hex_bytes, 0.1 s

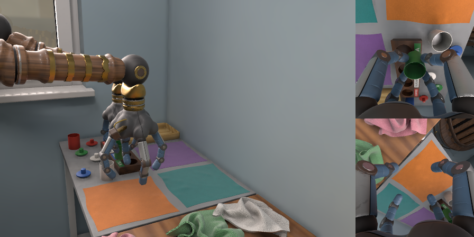R -111 402 799, 0 100 0, -46 0 89, 110, tips 0 -65 179, 65 0 178, 0 65 178, -64 0 179. L -207 462 1108, -1 100 0, -31 0 -95, 47, tips 0 33 178, 33 0 177, 0 -33 178, -33 0 178. Base. Camera 1341, 1 30 96, 100 -3 0

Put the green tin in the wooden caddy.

8008008008008008006FD80080080080080080080080080080080080085F7C981C800800800D63800800800800800800800800800800800800800800800
